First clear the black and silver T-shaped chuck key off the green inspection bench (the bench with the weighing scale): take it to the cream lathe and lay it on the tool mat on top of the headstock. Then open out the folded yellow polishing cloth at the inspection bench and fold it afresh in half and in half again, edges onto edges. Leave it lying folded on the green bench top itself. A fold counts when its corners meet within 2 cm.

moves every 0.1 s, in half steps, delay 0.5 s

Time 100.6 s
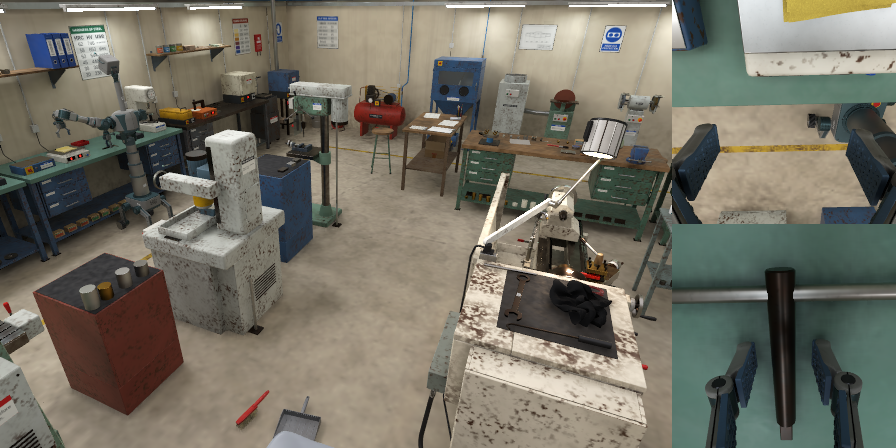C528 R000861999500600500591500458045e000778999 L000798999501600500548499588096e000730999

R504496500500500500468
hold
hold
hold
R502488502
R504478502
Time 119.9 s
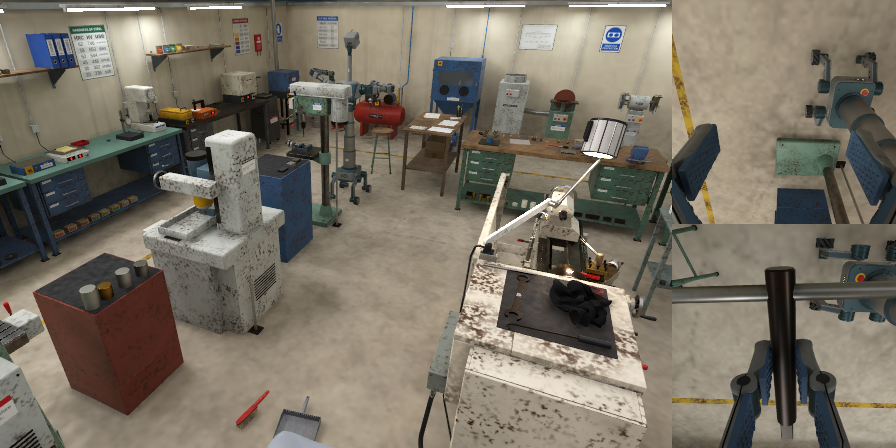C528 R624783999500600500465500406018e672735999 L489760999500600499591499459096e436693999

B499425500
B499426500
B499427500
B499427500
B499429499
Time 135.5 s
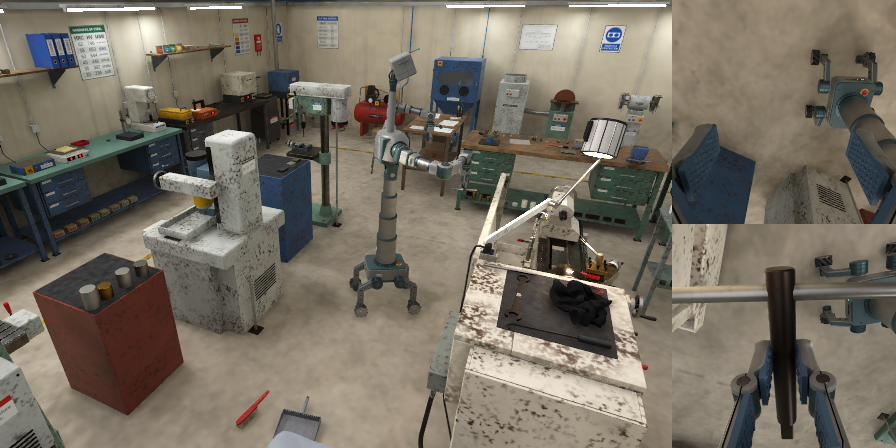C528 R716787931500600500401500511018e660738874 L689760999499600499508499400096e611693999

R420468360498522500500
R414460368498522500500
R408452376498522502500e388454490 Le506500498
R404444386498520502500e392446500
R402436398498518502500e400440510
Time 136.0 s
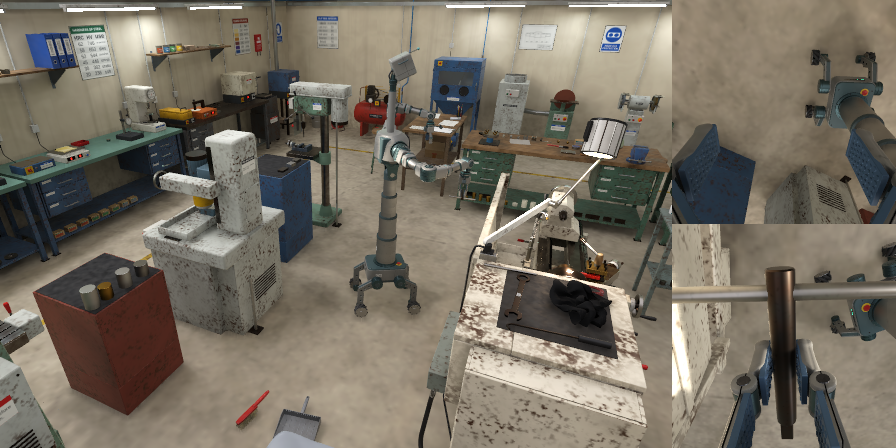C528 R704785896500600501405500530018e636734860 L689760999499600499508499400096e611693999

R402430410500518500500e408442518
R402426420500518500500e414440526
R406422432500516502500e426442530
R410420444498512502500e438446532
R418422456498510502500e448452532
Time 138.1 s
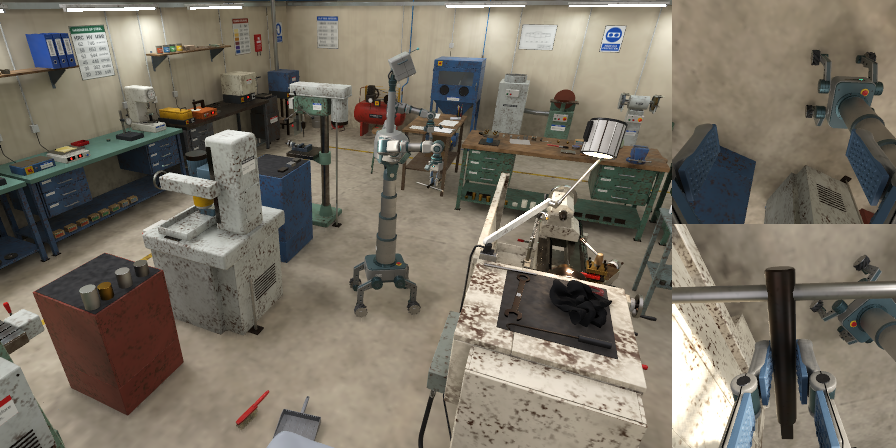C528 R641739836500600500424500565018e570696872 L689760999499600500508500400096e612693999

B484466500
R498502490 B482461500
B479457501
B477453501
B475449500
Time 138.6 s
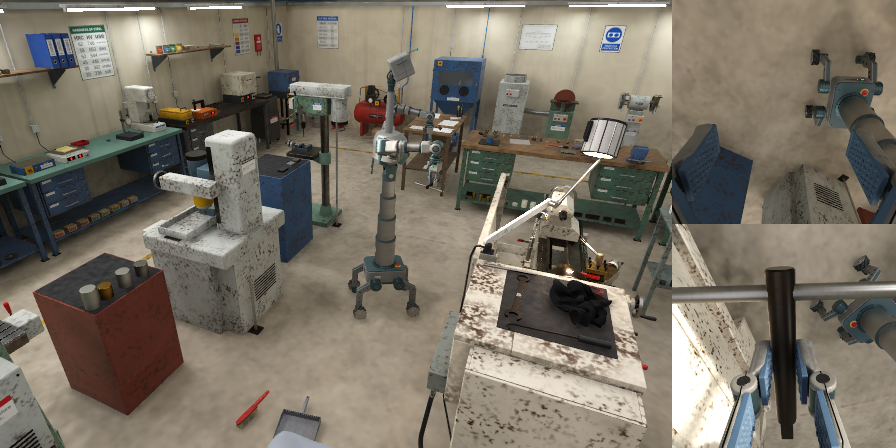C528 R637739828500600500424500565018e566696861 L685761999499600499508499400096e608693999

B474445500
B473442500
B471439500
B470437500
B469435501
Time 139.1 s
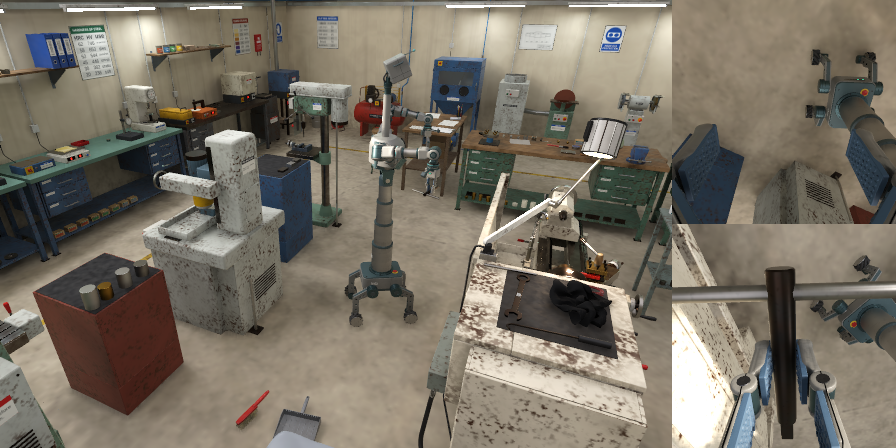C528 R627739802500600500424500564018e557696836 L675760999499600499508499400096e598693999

B469434501
B468433500
B468433500
B469434500
B470435500
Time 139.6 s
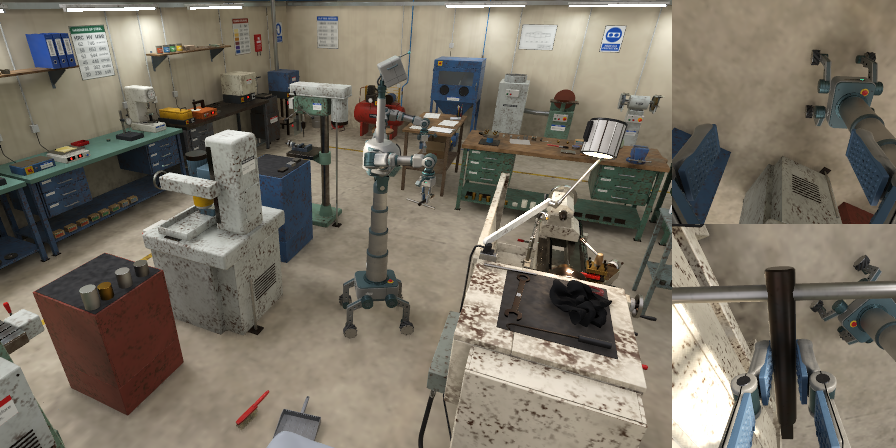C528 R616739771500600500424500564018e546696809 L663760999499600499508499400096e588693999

B470437500
B471439501
B472441501
B473444500
B475448500
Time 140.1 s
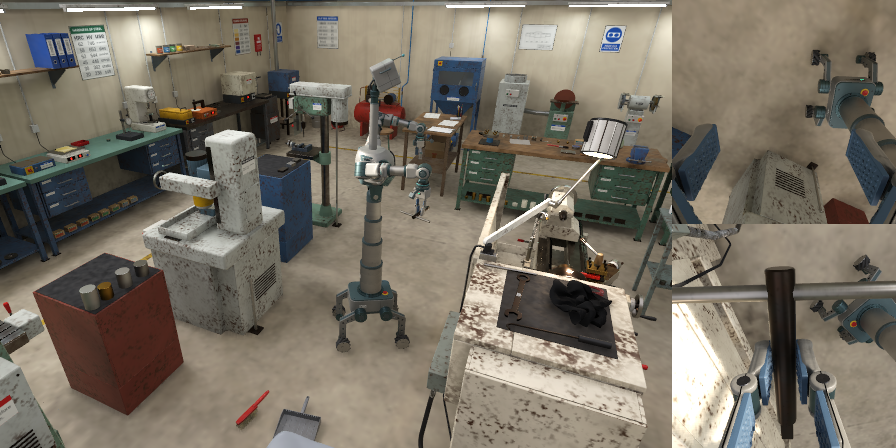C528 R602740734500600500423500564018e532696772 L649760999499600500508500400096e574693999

B477452500
B480456500
B482461500
B484466500
B486472500
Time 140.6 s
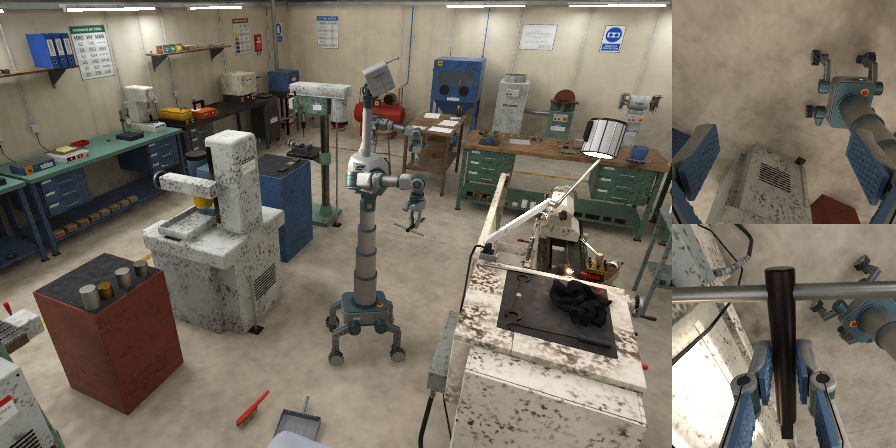C528 R588740697500600501423500564018e518696733 L635760976499600500508500400096e559693995

B489477500
B492483500
B495488500
B497494500
B499495502
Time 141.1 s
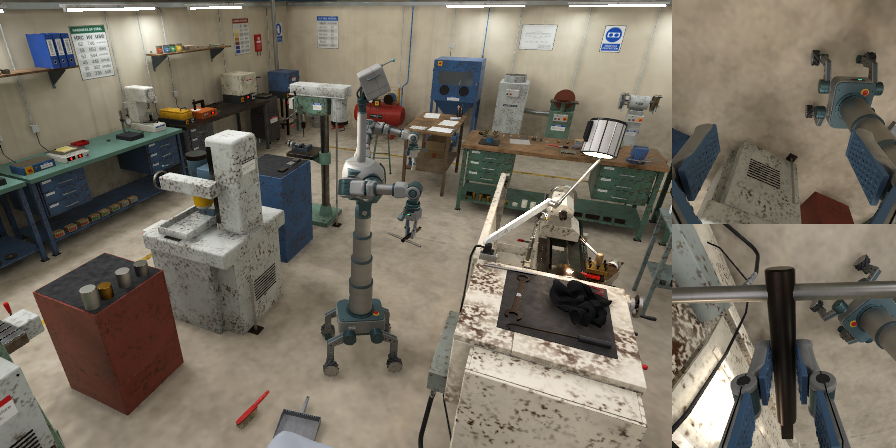C528 R581740676500600501423500564018e509695712 L627760955499600500508500400096e550694975

B500488506
B501477510
B501465515
B501455519
B501446522
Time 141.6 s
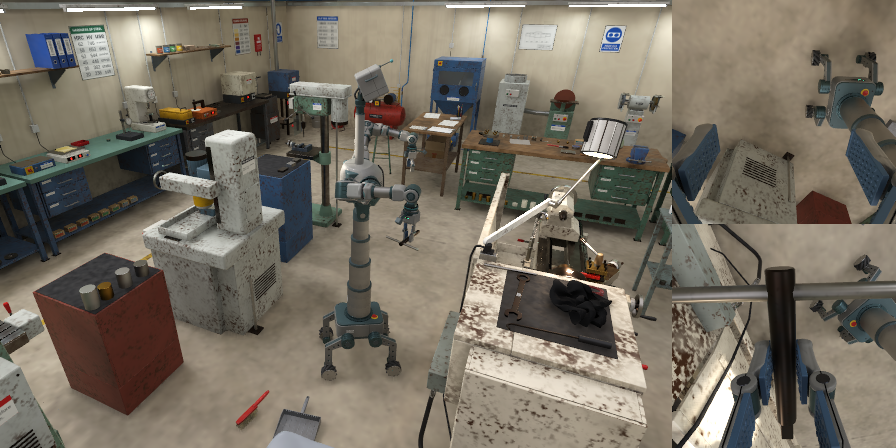C528 R578740671500600501423500564018e507695707 L625760949499600500508500400096e548694969

B501440525
B501435528
B502434529
B502434529
B502436529
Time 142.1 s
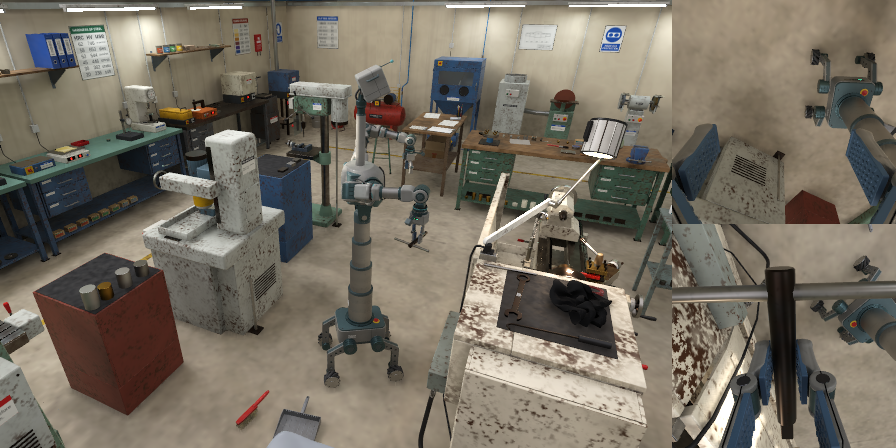C528 R590738657500600500420500559018e519696685 L620761937500600499514499401096e543692949

R496488514498500500500 B502439528
B502444525
B501449522
B501457518
B500467514
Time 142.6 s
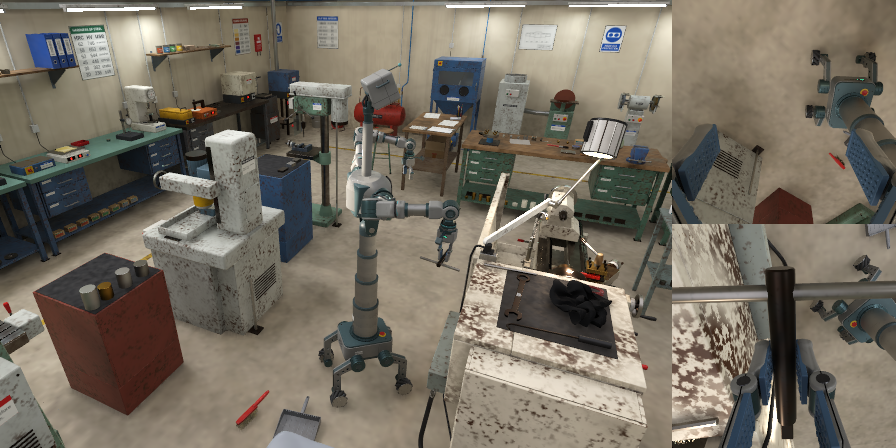C528 R614740625500600501414500551018e539696649 L614760907499600500525500403096e535693914

B500478510
B500489505
B500492506
B498483516
B496468531
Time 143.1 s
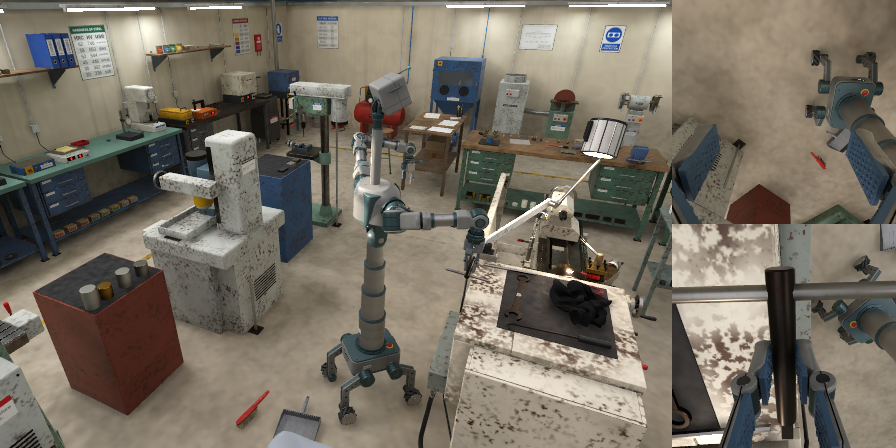C528 R634740607500600500410499544018e555695625 L611760888499600500532500405096e531694889

B496454543
B496444550
B495440553
B495444551
B496453545
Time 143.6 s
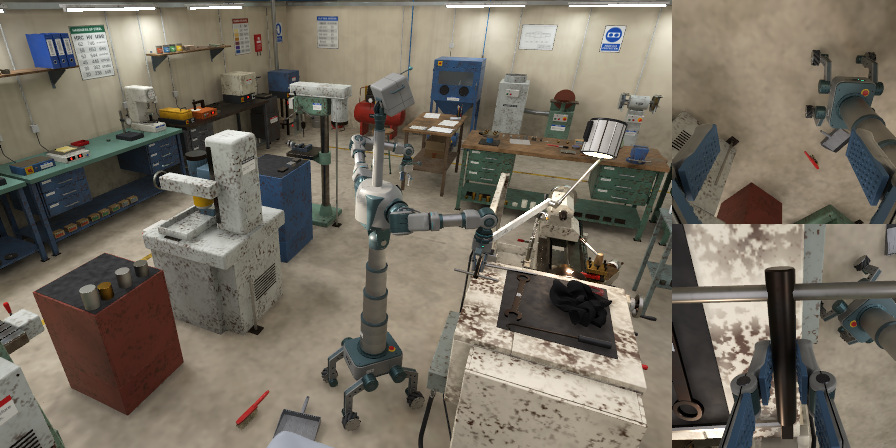C528 R640738608500600499408501540018e560695620 L606761888500600498536498407096e529694883

B497467534
R484478530 B498483520
hold
hold
hold
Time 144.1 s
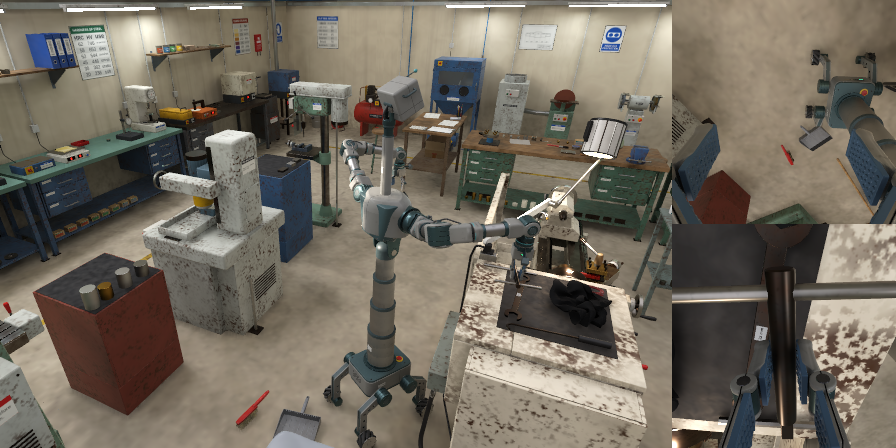C528 R680742591499600501402499521018e601696593 L591758859499600501554501416096e514692843

hold
hold
hold
R518514468 L512488480 B500500500
R516516464500502500500
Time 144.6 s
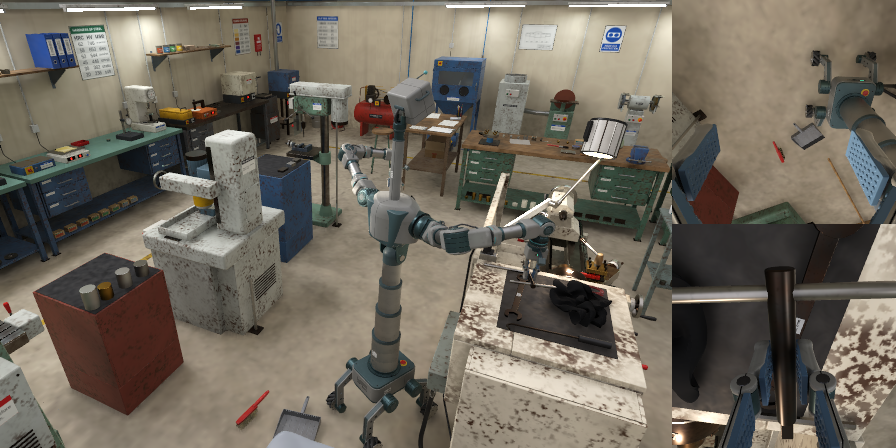C528 R683738597500600499402500518018e603694591 L585761862500600499557499418096e508695839

R518520456500504500500
R518522450500506500500
R524526440500508500500
R528530436498508498500
R530532434498506498500
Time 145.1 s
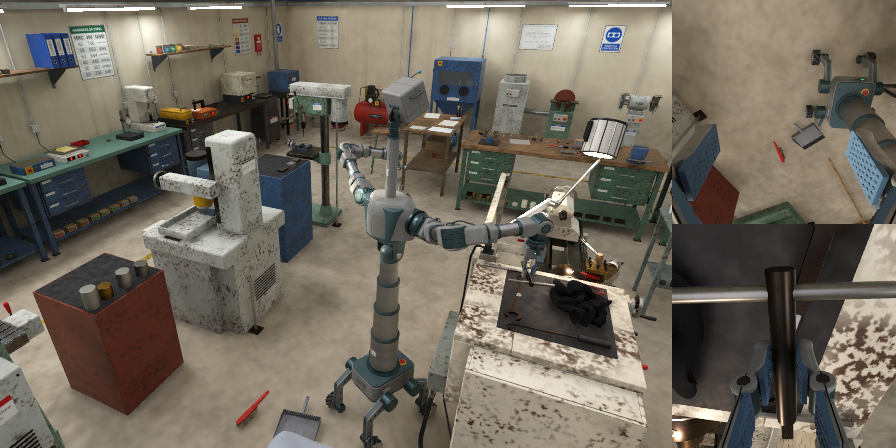C528 R686741593500600500402500518018e606696591 L586760860500600500557500418096e510693838

R530534432498506500500
R528534434498506500500
R524534442498506500500 L498498498
R516530460
R506526478498502500500
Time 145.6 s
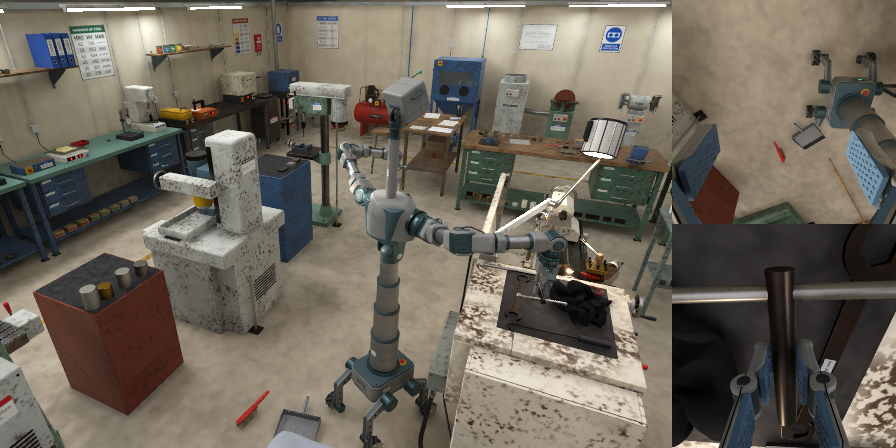C528 R693750577500600501403499524018e615701590 L585760861500600499557499418096e510694839

R500522494498502498500
R494522502
R494522504
R494520502
R496514502
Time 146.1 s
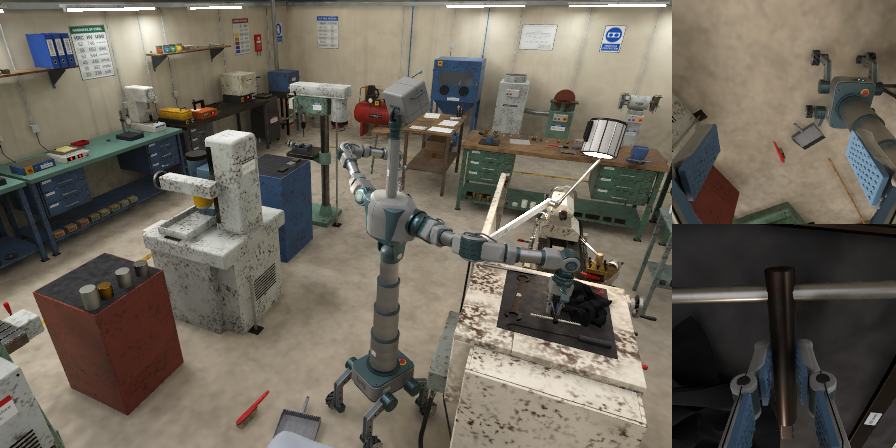C528 R699760564499600501404499528018e624707590 L586760860500600499557500418096e510693839

R496514502
hold
hold
R498514502502500504520
R498512502
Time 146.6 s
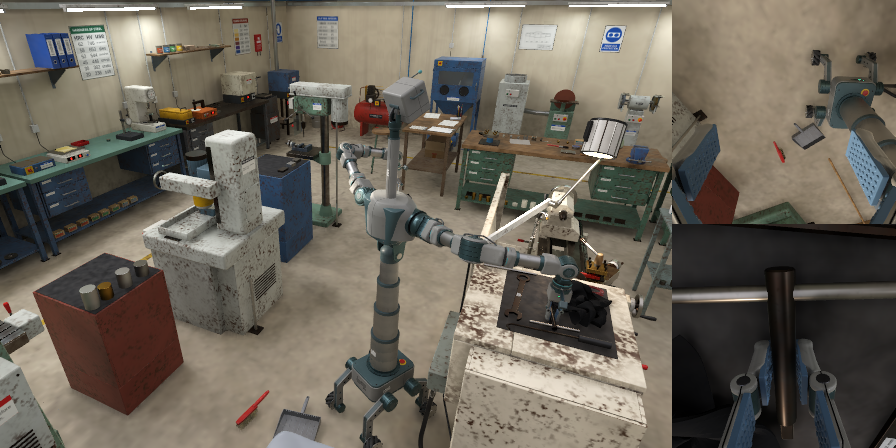C528 R699765564501600500404501529018e623708590 L585760861500600499557499418096e510694839

R498510502
R500508500
R500496500
R500484500
R498462498
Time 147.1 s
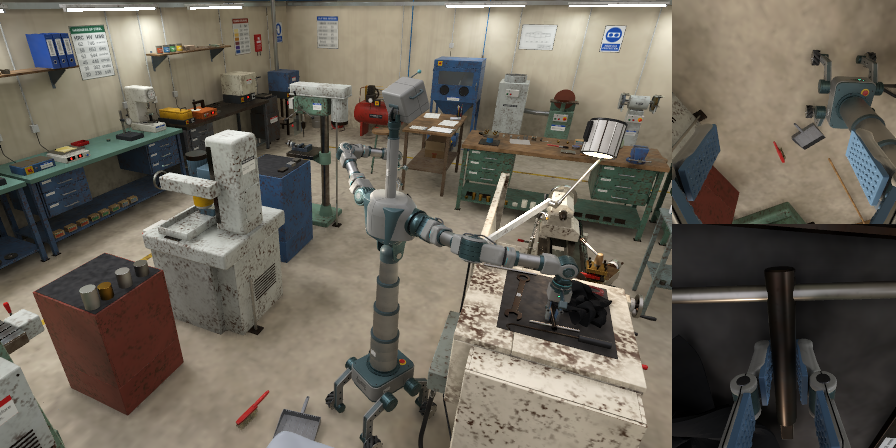C528 R699765564500600500404500529026e624708590 L585760861500600499557499418096e510693839

R496444500500500498503e498490502
R488436512e490488500
R480438526500500500507
R466444542
R458450558500500500506
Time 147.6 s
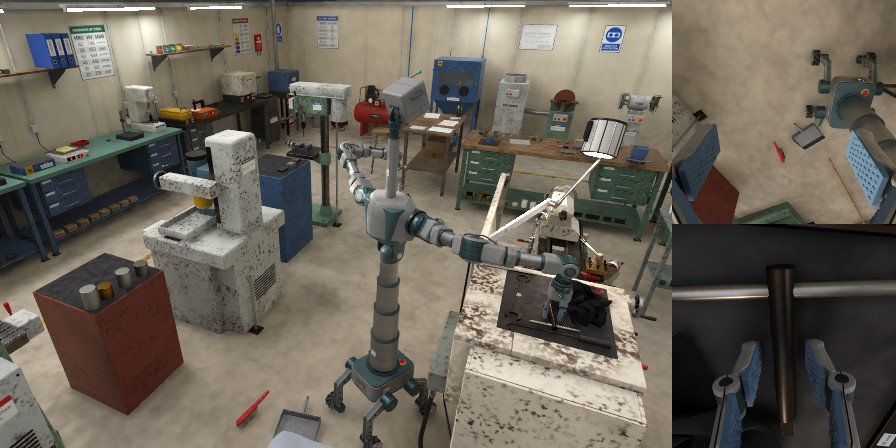C528 R699764564499600501404499529038e625708590 L586760861500600499557500418096e510693839

R452454566
R454458564
R464468550
R476480532
R488490516
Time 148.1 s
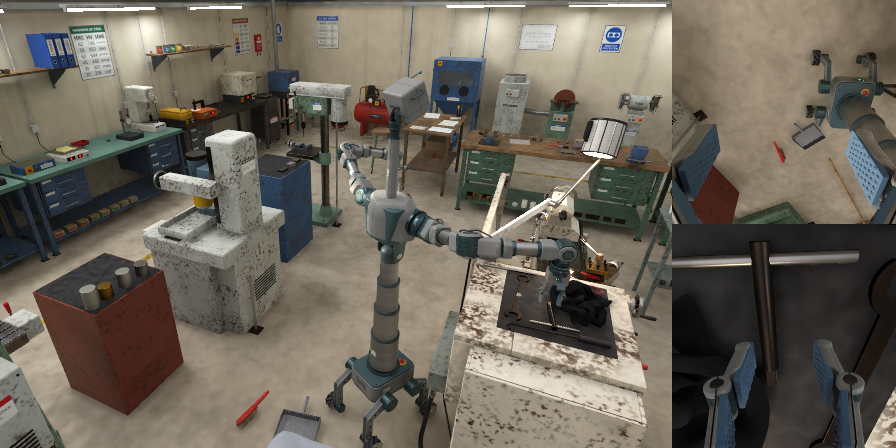C528 R694748572500600500404500529053e616701590 L586760861500600499557500418096e510694839

R496496504502500502503
hold
hold
R496498500
hold
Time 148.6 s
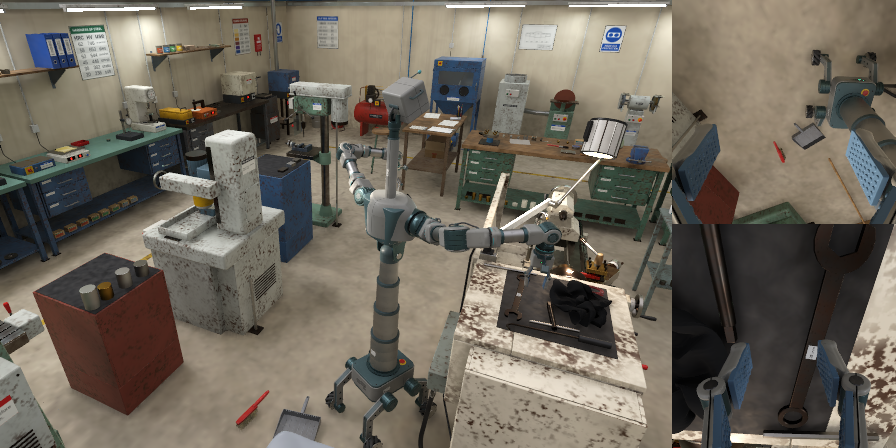C528 R686741584500600500404500529053e608697591 L585760861500600499557500418096e510693839

hold
hold
hold
hold
R496496502
R494496504
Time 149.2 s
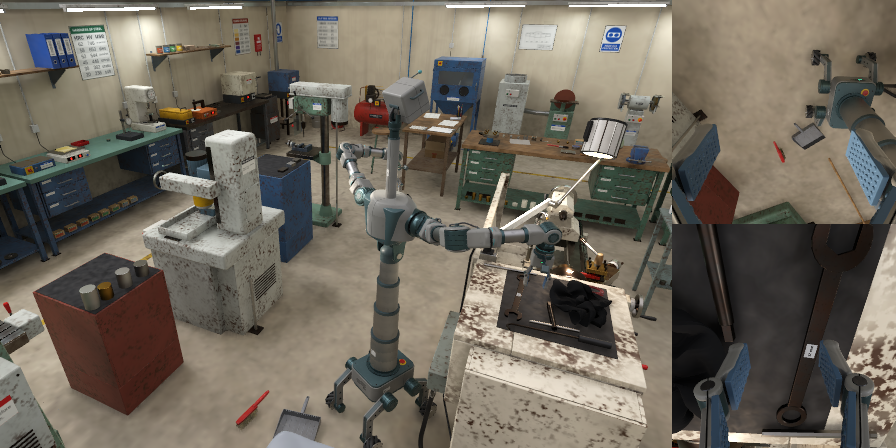C528 R686741583499600501404499529056e608697591 L586760861500600499557500418096e510693839

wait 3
B500502499
B501507497
B501516493
B502525488
B503534484
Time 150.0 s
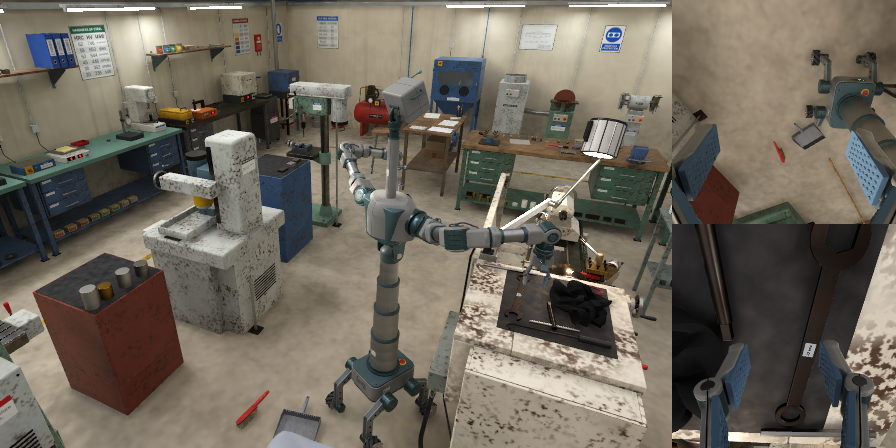C528 R686741584499600501404499529056e608697591 L586760861500600499557500418096e510693839

B504542480
L488504514 B504549477
B505554474
B506559472
B506563469
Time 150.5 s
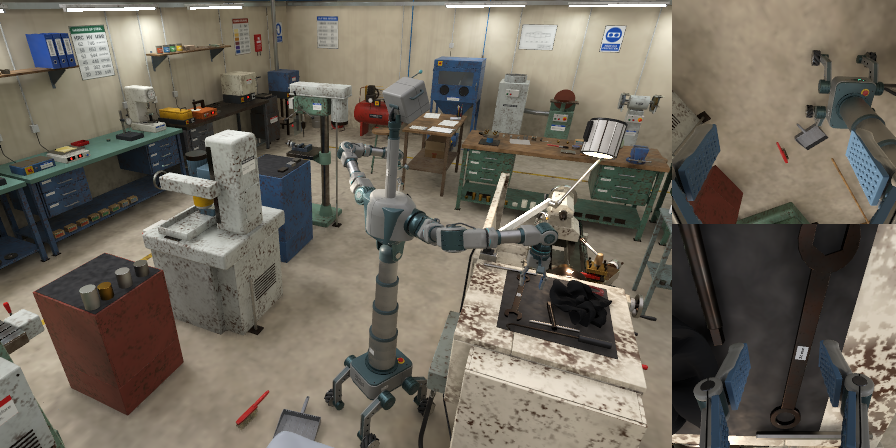C528 R682743585499600501405498531056e602696595 L587759864499600500555500417096e509694845

B507566467
B507568467
B507570467
B507570466
B507570466
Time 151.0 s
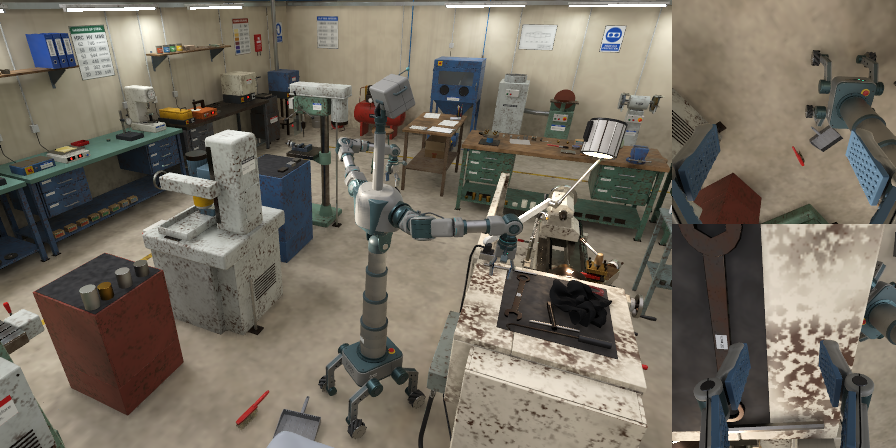C528 R652741603499600501408499540056e572696622 L586760890500600499547499412096e508695881

B507567468
B507563470
B506558472
B505553474
B504546477
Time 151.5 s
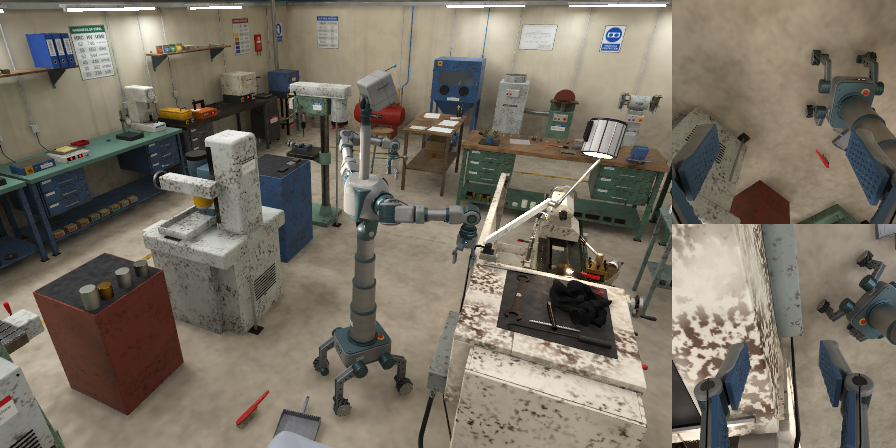C528 R624741623499600501414499550056e549696649 L590760916500600499536500407096e512694912

B504539481
B503532485
B502523489
B501514493
hold
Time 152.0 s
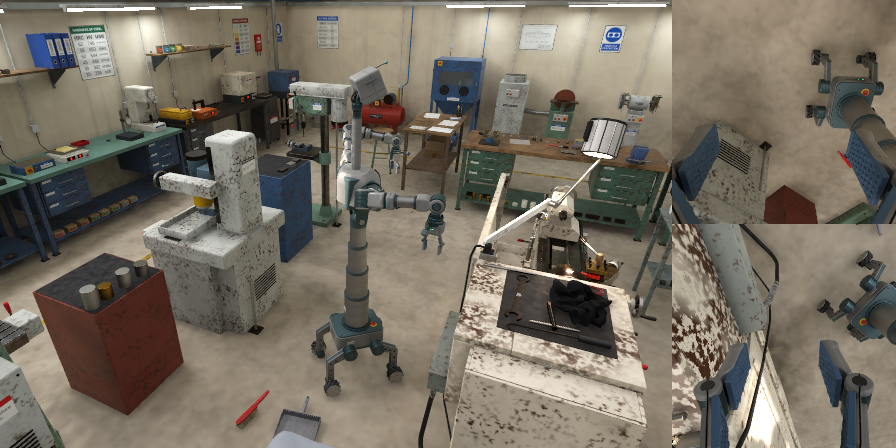C528 R596741650500600501420499560056e524697685 L598761945500600499525499403096e521693951

B501503500
B502504500
B504508500
B506511500
B508514499
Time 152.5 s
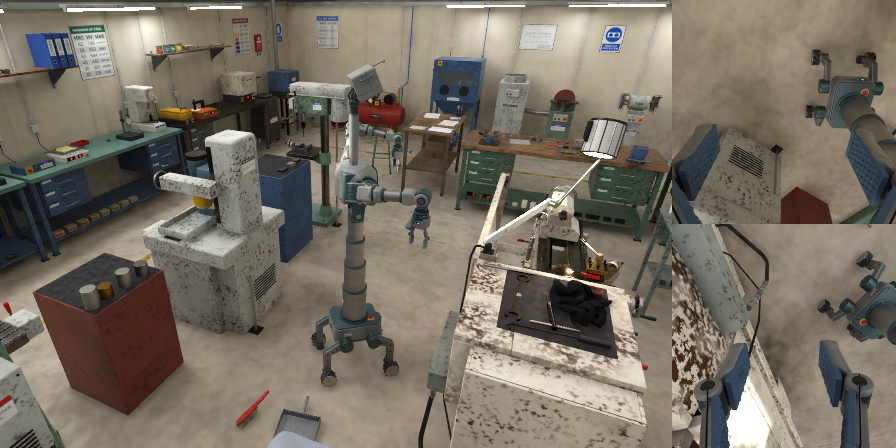C528 R587741661500600501423499564056e519697695 L602761955500600499521499402096e524693962

B510517499
B512520499
B514523499
B516525499
B518527499
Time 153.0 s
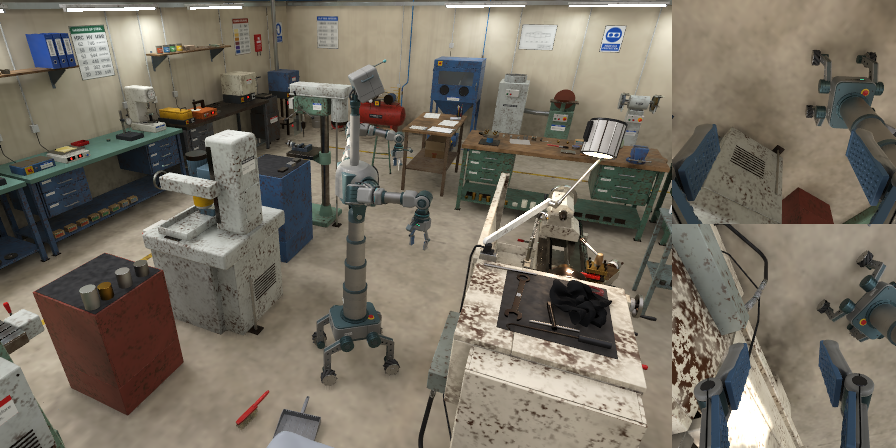C528 R588742660499600502423498564056e519697699 L603760955499600500521500402096e525693965

B519530499
B521533499
B522536498
B524538498
B525541498
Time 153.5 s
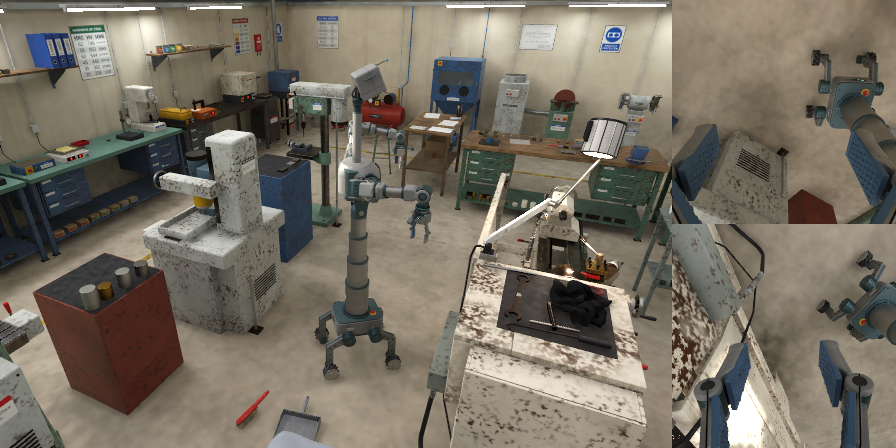C528 R592741675500600501423499564056e522696712 L608760969500600499520499402096e529694978

B527543498
B528546498
B530548498
B531550498
B532552498
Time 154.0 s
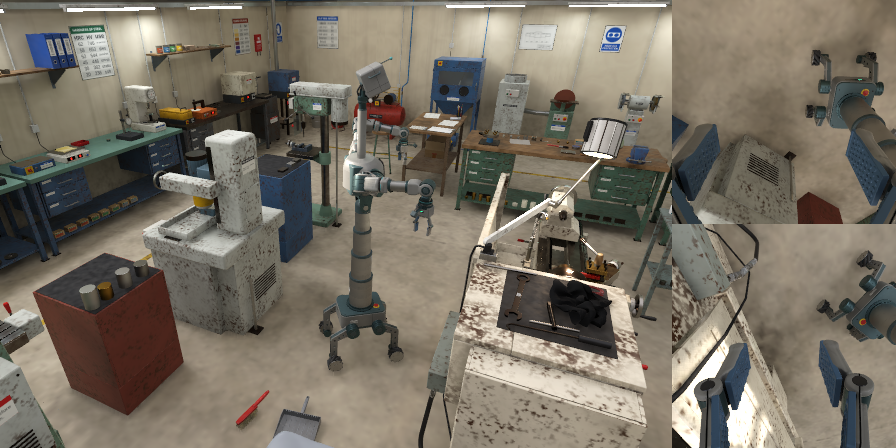C528 R598742694499600501424499565056e529696732 L616760988500600500520500402096e538694998

B533553498
B534555498
B535557498
B536559497
B537560497
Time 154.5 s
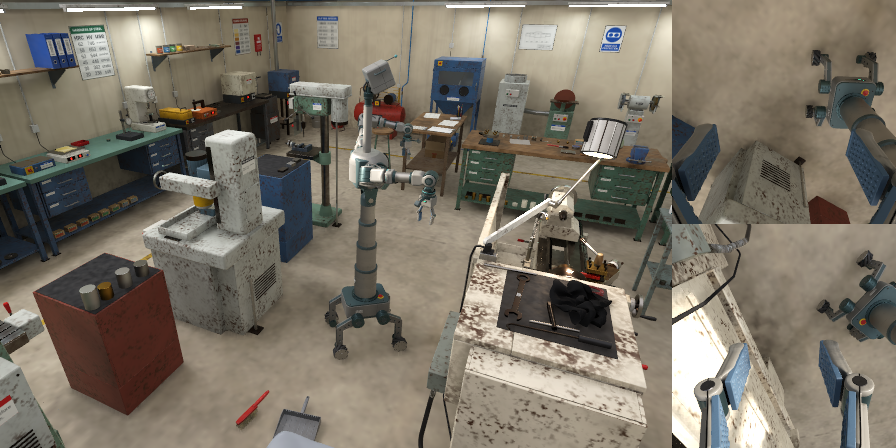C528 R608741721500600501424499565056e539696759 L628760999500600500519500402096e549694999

B538561497
B539562497
B539562497
B539563498
B540564498
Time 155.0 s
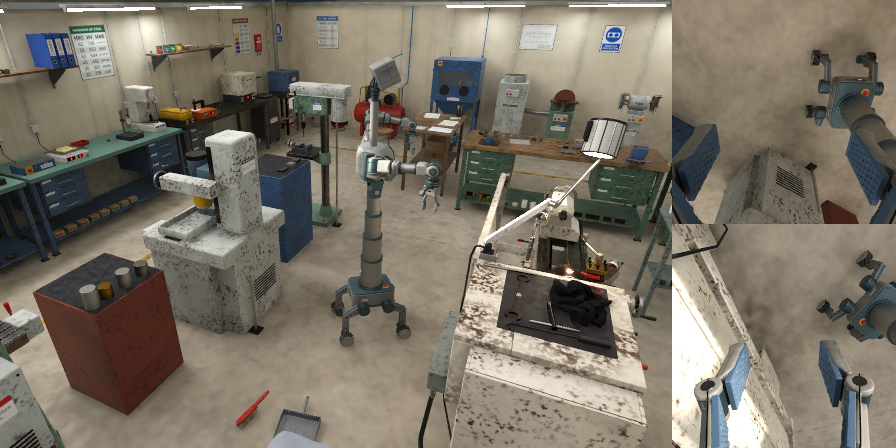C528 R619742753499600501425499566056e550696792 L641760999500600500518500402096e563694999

B541565497
B541566497
B540566497
B541566497
B541566497
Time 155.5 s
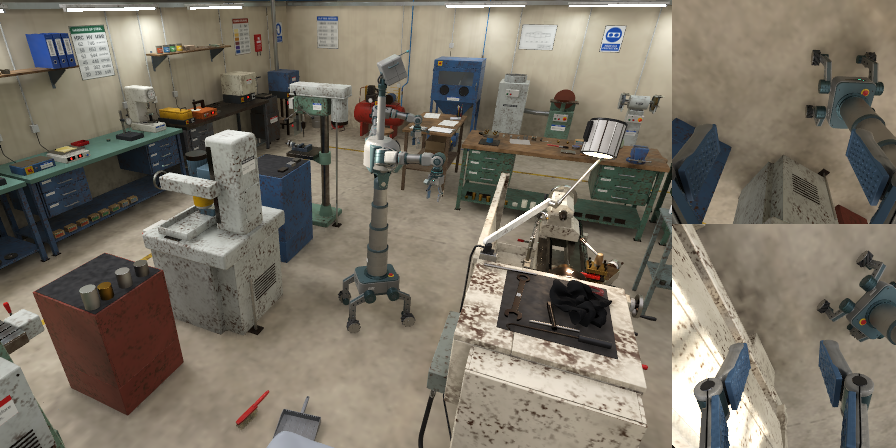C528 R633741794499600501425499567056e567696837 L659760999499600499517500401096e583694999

B541565497
B540565497
B540564498
B539564498
B539563497
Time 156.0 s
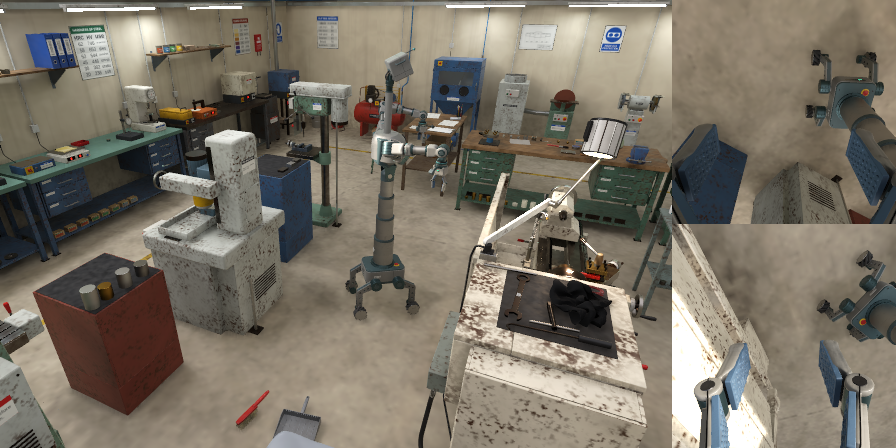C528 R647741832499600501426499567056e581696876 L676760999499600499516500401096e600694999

B539563497
B539562497
B537561498
B536559498
B536557498
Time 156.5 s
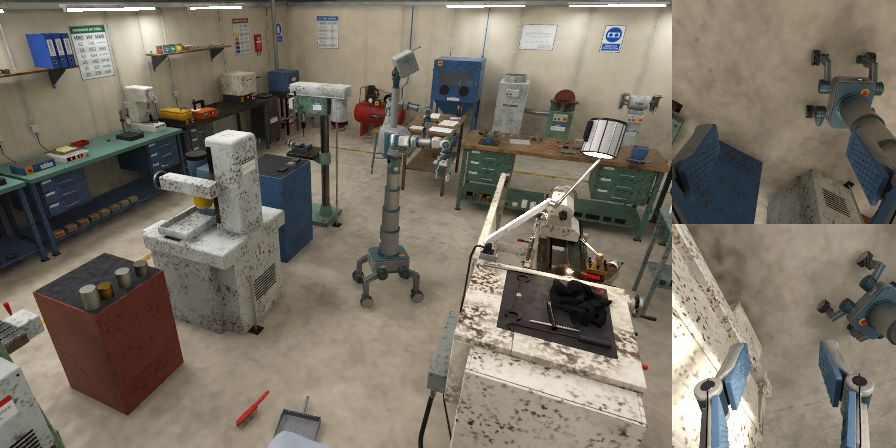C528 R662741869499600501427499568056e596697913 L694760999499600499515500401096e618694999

B535555497
B534554497
B532553498
B531551498
B530548498
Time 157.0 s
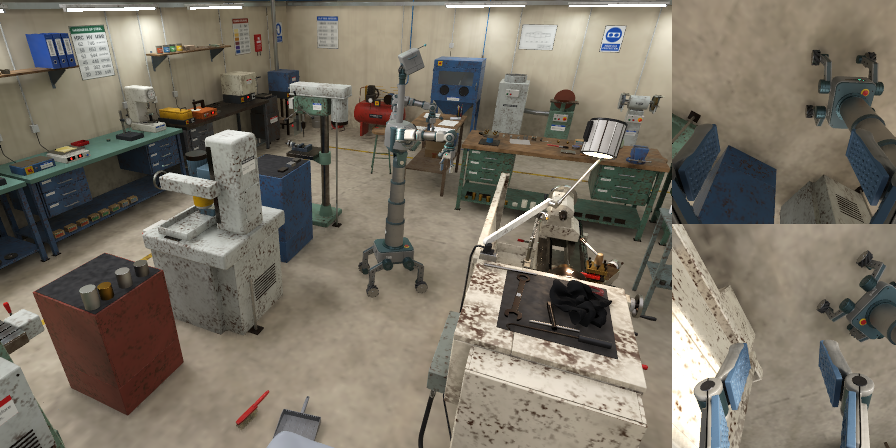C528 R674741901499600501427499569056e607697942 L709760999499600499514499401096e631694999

B529546498
B528544498
B526542498
B524540498
B523538499
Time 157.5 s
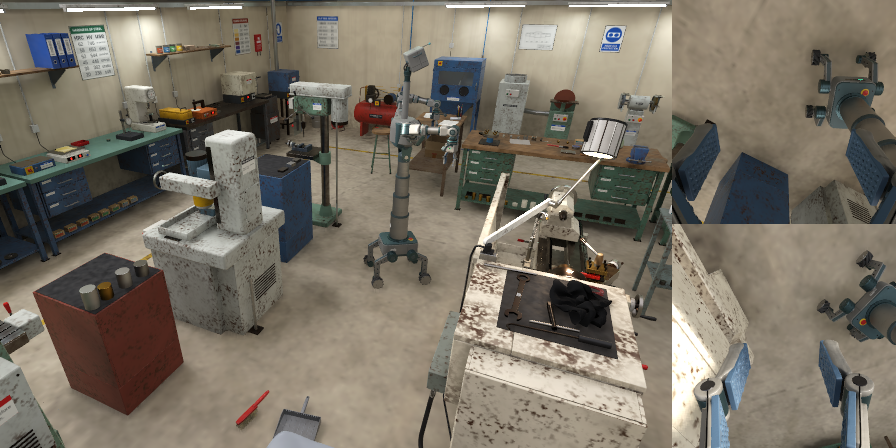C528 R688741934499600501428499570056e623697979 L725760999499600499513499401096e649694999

B522535499
B520531499
B518529498
B516526499
B514523499
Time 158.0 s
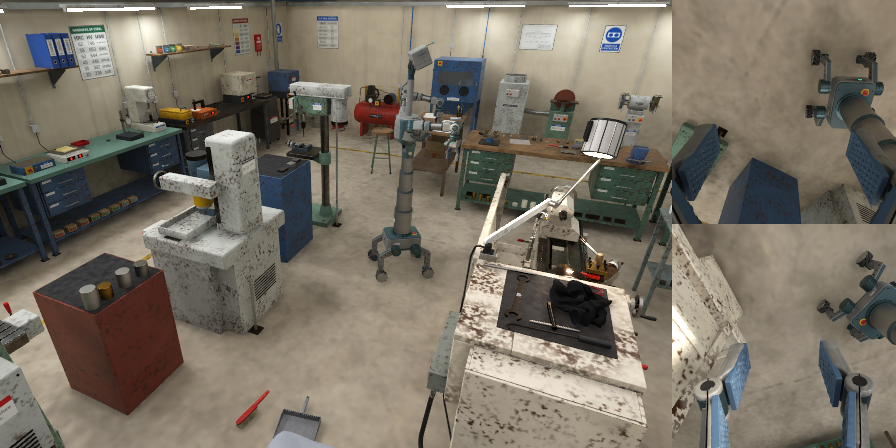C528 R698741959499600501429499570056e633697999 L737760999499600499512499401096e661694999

B512520499
B511518499
B509515499
B507512500
B505509500
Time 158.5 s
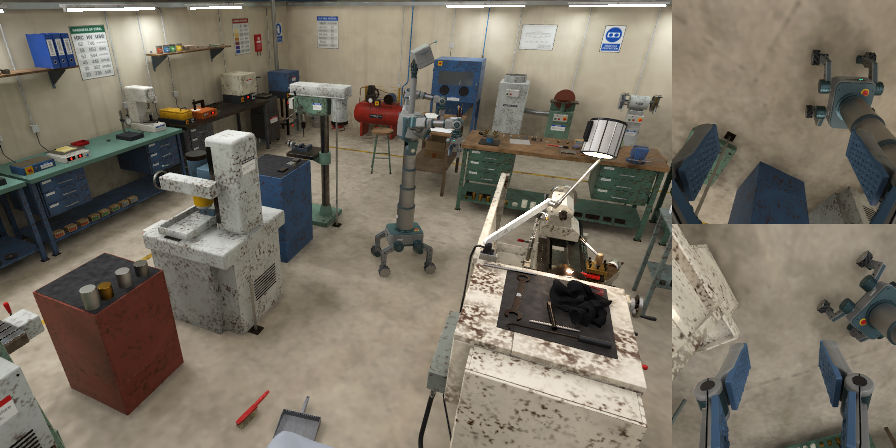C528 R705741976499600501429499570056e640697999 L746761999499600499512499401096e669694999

B504505500
B502502500
B501501500
B503503501
B505506503
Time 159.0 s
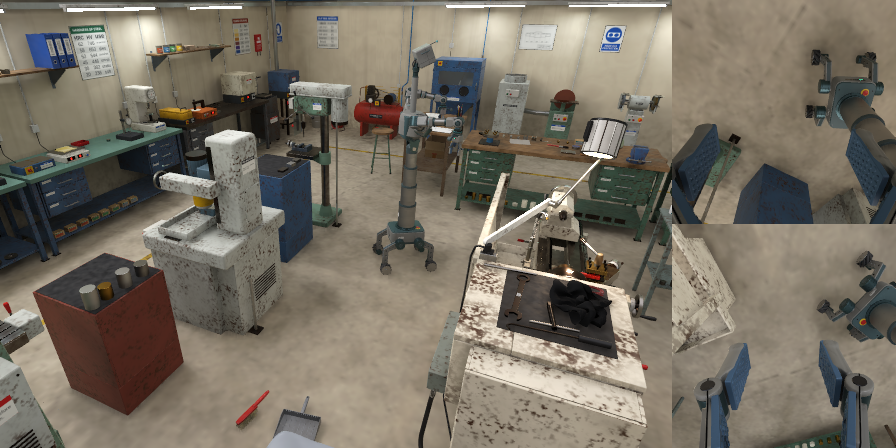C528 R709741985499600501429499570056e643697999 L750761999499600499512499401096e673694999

B508509505
B510512507
B513515508
B515517509
B517519511
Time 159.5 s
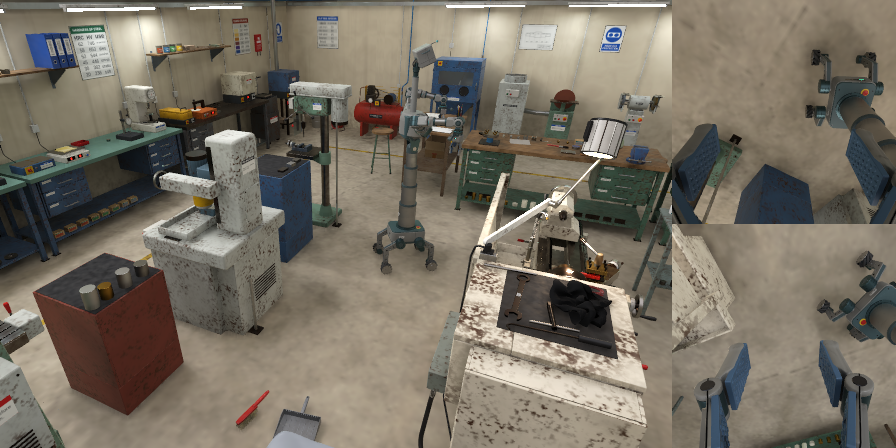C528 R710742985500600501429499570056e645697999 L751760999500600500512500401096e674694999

B519521513
B522524514
B524526515
B526529516
B528531517
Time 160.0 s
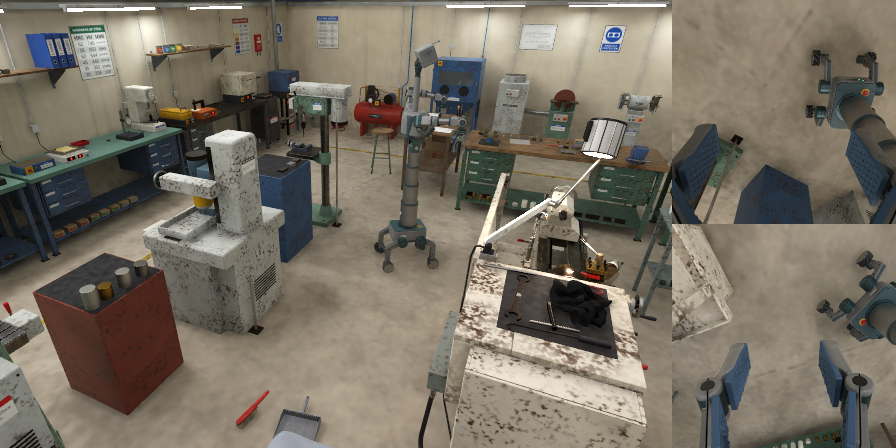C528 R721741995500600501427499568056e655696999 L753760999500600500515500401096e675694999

B530534519
B531536521
B533538522
B535540522
B537542523
